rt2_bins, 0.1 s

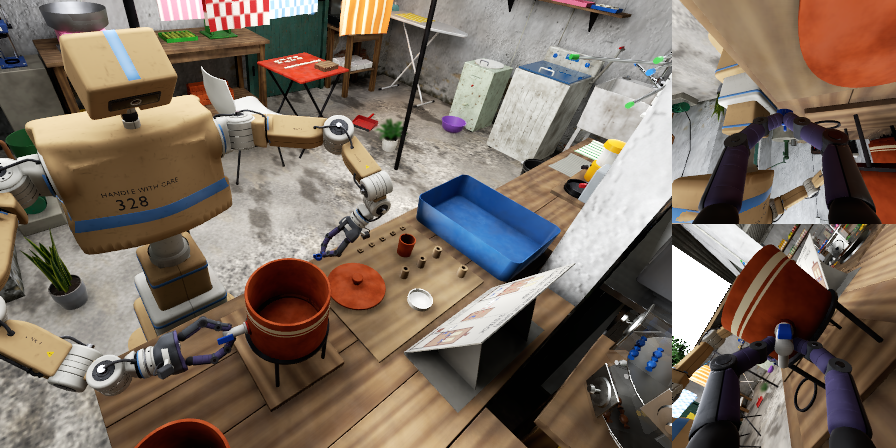R 507 -5 180, 23 97 6, 54 -7 -84, 14, tips 0 -15 145, 0 15 146. L 342 392 82, -21 -62 -76, 96 -28 -3, 0, tips 0 7 145, 0 -7 146. Base. Camera 970 -132 907, -57 50 -65, 60 79 9

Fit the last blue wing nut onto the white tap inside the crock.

0 128 128 128 128 128 128 255 128 128 128 128 128 128 133 120 145 133 144 153 255 128 128 128 128 128 128 128 128 128
